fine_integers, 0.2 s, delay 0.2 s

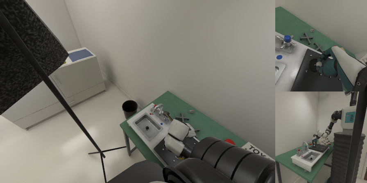R 175 -417 926, 0 0 -100, -4 -100 0, 14, tips 15 32 124, 24 60 126, 6 61 125, -10 43 56, -22 42 51. Base. Head -30 44. Camera 59 -46 1569, 62 -36 -69, -50 -87 0
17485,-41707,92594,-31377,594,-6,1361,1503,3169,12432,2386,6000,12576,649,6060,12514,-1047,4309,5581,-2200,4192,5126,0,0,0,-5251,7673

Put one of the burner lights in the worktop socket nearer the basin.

17566,-41748,91877,-31383,583,-16,44,1673,4285,12125,2314,5365,12381,628,5642,12313,-1070,4344,5554,-2131,4109,5206,-4,11,1,-5225,7673
